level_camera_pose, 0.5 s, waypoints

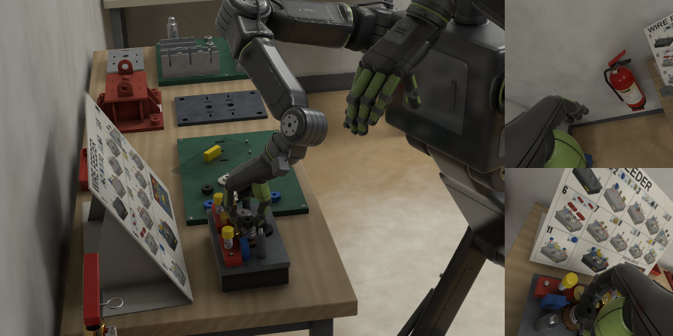R -40 797 1280, 0 100 1, -97 0 26, 17, tips 14 31 124, 23 62 124, 6 64 126, -10 43 56, -22 42 51. L 170 487 1066, 0 100 0, 85 0 53, 96, tips 15 12 123, 21 -106 124, 4 -106 125, -13 -107 122, -28 -104 102. Base. Camera 1766, -2 47 88, 100 4 0
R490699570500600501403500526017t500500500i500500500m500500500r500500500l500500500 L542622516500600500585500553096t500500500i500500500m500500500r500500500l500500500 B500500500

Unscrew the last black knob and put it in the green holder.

R490699570499600501436500423002t501515496i500496499m500489496l501499501 L542622517500600500585500553096
